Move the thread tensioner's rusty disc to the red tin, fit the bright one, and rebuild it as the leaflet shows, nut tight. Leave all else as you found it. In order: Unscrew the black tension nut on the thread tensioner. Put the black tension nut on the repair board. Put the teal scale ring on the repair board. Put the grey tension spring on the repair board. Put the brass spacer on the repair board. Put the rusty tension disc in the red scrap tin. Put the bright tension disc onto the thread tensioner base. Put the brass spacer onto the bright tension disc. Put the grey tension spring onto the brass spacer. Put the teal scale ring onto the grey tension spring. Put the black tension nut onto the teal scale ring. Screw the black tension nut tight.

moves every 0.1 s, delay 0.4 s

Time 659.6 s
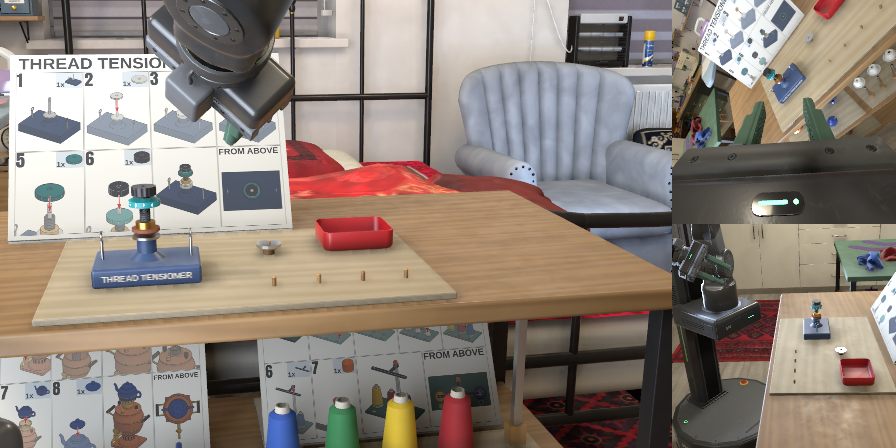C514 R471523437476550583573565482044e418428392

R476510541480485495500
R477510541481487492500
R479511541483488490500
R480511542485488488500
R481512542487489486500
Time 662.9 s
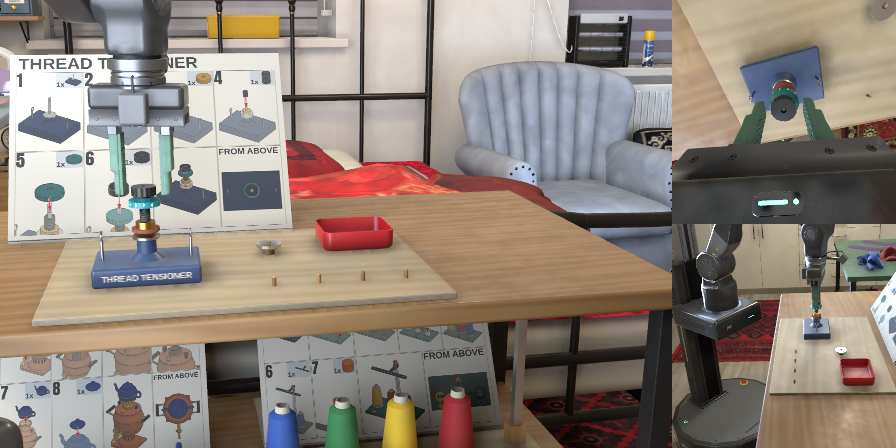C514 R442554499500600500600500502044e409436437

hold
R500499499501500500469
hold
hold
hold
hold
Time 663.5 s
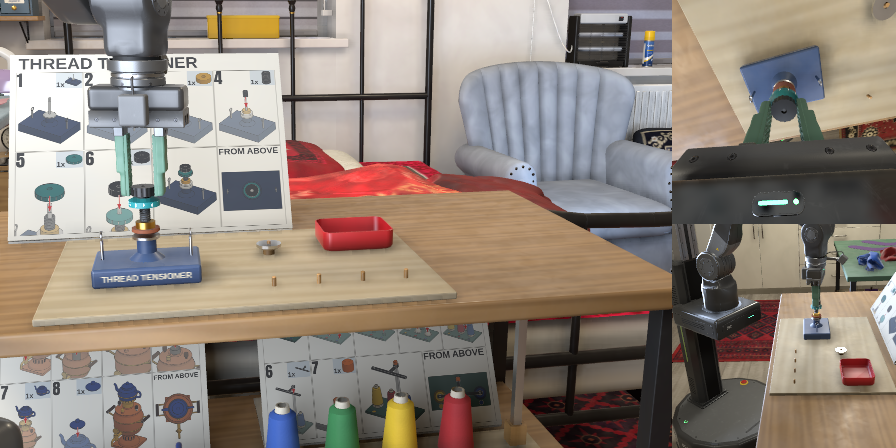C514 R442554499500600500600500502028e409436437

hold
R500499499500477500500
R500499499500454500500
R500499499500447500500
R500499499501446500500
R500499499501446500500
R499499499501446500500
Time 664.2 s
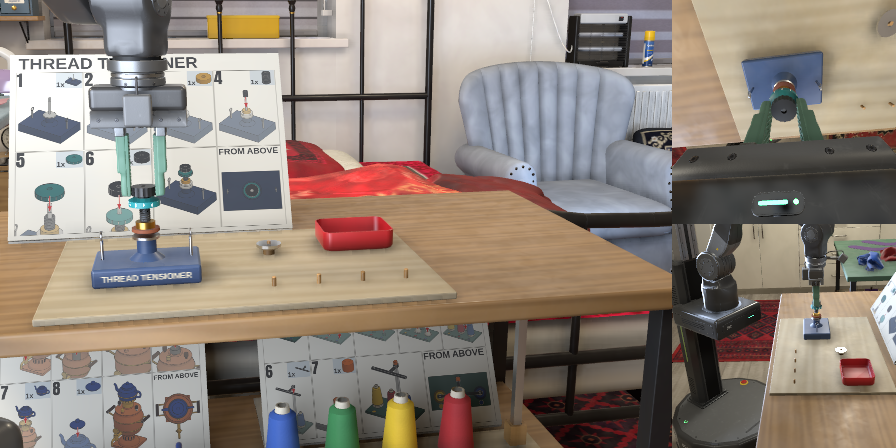C514 R442554499499600500597501526028e409436437

R499499499501446500500
R499499499501446500500
R499499499501446500500
R499499499501446501500
R499499499501446501500
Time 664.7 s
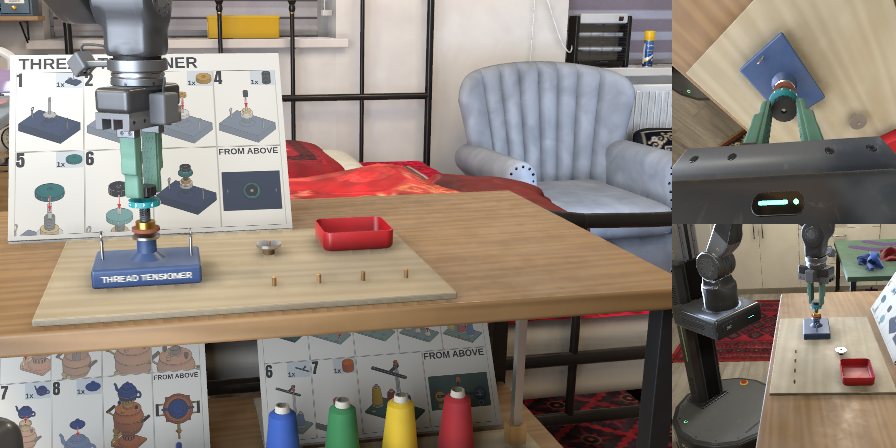C514 R442554499500600499527501596028e409436437

R499499499501446501500
R499499499501446501500
R499499499501446501500
R499499499501446501500
R500499498500447501500
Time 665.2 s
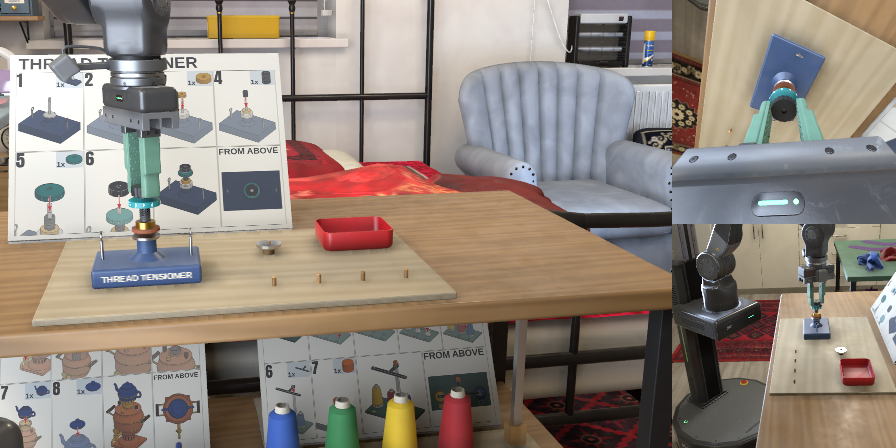C514 R442554499500600499431501572028e409436437

R500499498500447501500
R500499498500446501500
R500499498500446501500
R500499499499446501500
R500499499499446501500
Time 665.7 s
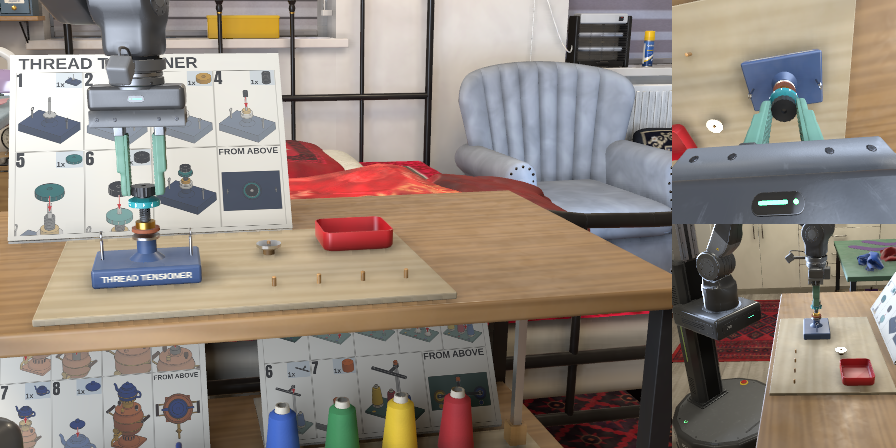C514 R442554499501600500402501478028e409436437

R500499499499446501500
R500499499499446501500
R500499499500446500500
R500499499500446500500
R500499499500446500500
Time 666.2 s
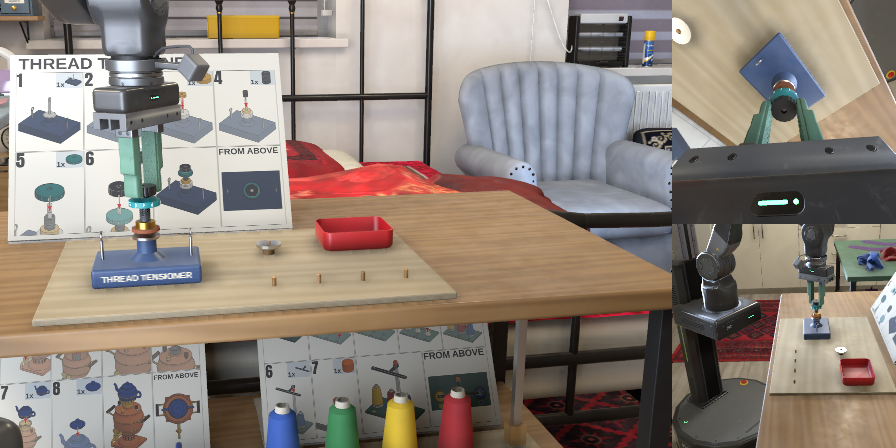C514 R442554499501600500469500405028e409436436

R500499499500446500500
R500499499500450500500
R500499499500469500500
hold
hold
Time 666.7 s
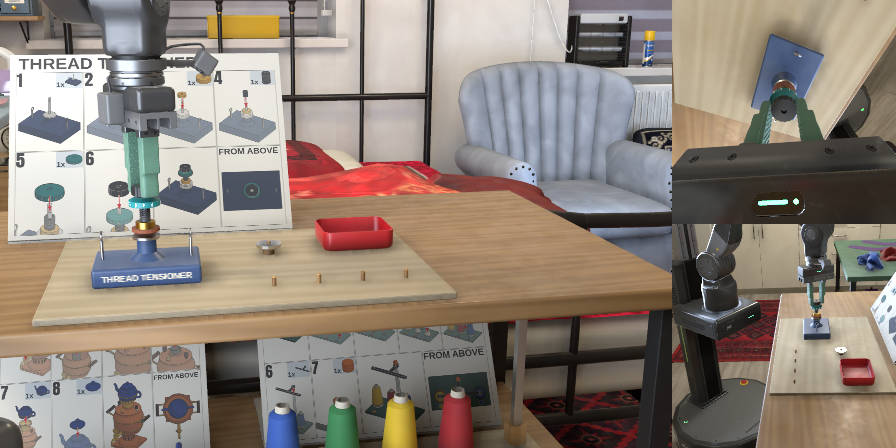C514 R442554499500600500566500425028e409436436

R500499499500500500500
R500499499500500500510
R500499499500500500508
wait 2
R500499499500503500500
R500500499500523500500
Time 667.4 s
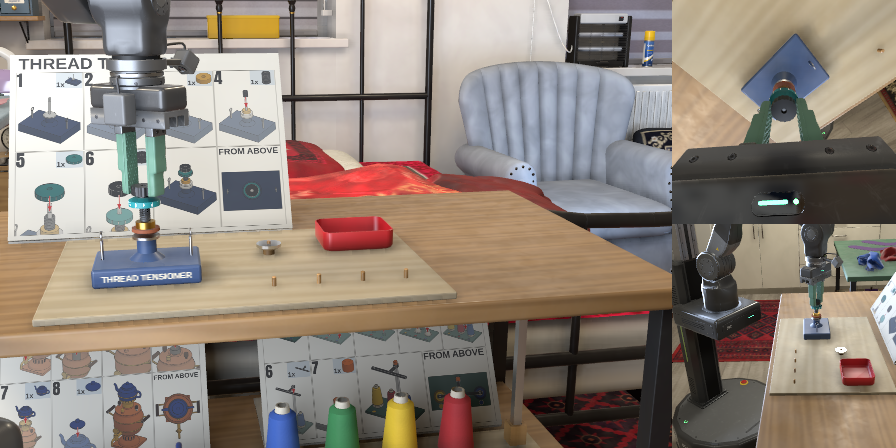C514 R442554499500600500589500454028e409436436

R499500499500544500500
R499499499500552500500
R500499499500554500500
R500499499500554500500
R500500499499554500500
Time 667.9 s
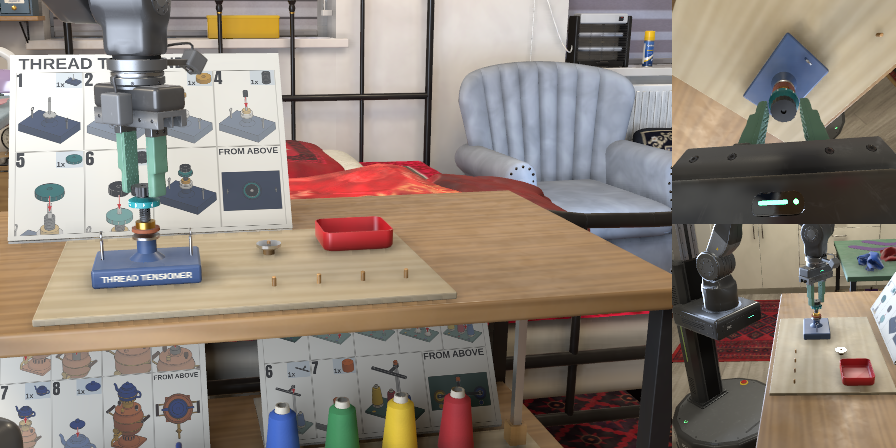C514 R442554499500600500575500434036e409436436

R500499499499554500500
R500499499500554500500
R499499499500554500500
R499500499500554500500
R500500499500554500500
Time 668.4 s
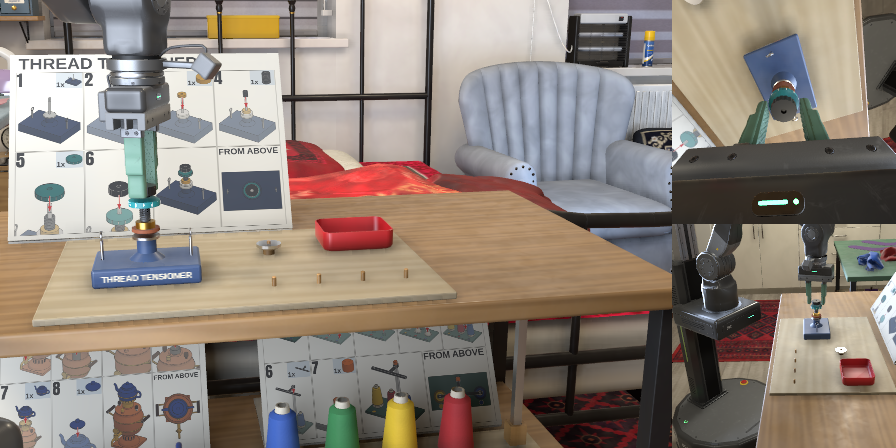C514 R442554499500600499482499402036e409436437

R500499499499554500500
R500499499499554500500
R499499499500554500500
R499499499500554500500
R500499499500554500500
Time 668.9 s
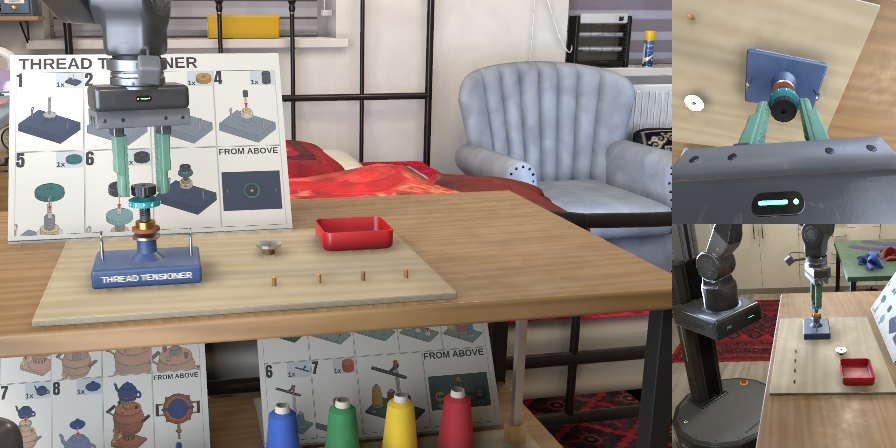C514 R442554499500600500406500465036e409436437

R500500499500554500500
R500500499500554500500
R500499499500554500500
R500499499500554500500
R500499499500554500500
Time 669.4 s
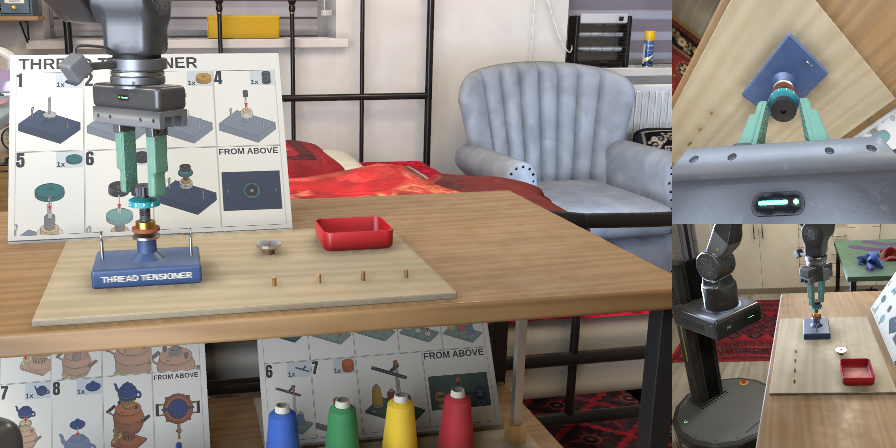C514 R442554499499600500423500563036e409436437

R500500499499554500500
R500499499499554500500
R499499500500554500500
R499499499501554499500
R500500499500554499500
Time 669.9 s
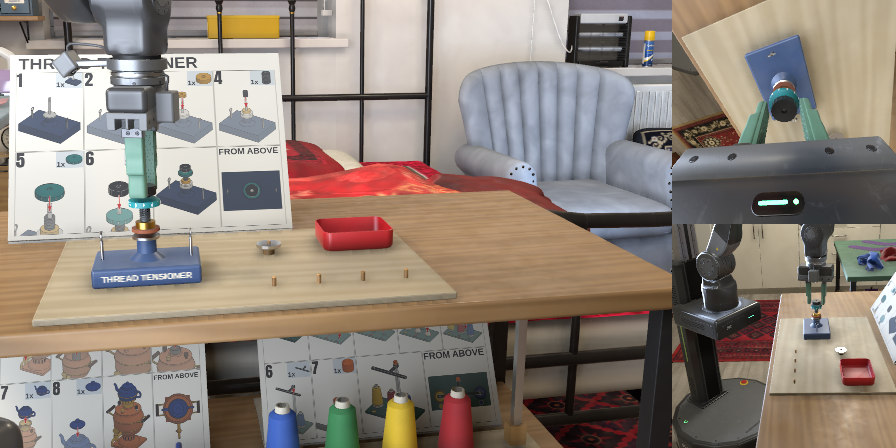C514 R442554499499600500515500599036e409436436

R500499499500554500500
R500499499500550500500
R500499499500531500500
hold
hold
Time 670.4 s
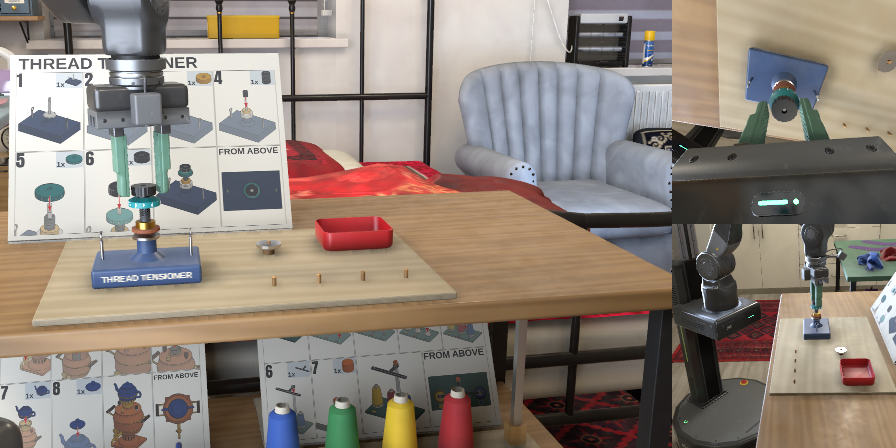C514 R442554500500600500593500537036e409436436

R500500499500500500464
hold
hold
R499499499
hold
hold
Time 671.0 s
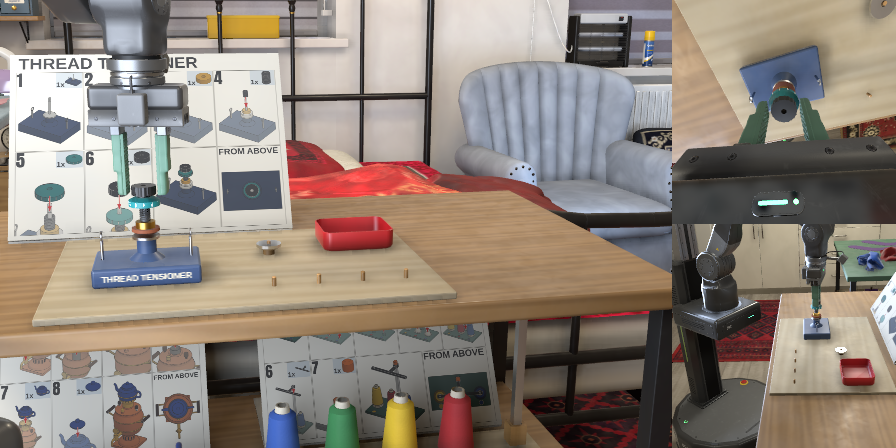C514 R442554500500600500600500500036e409436437

R500499499500496500500
R500499499500477500500
R500499499501456500500
R500499499501448500500
R500499499501446500500
